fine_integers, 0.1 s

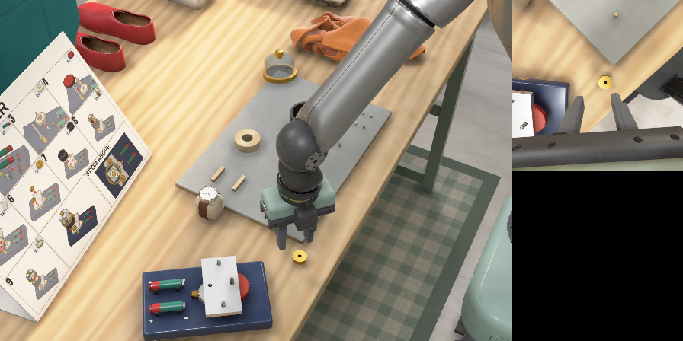R 425 226 80, 2 -2 -100, -67 -74 0, 38. Base. Camera 121 909 1027, 33 -60 -73, -87 -49 0
42470,22647,7953,29213,-11277,325,3820,0,0,0

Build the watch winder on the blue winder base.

42018,21010,5453,29295,-11040,164,3820,-4,4,0
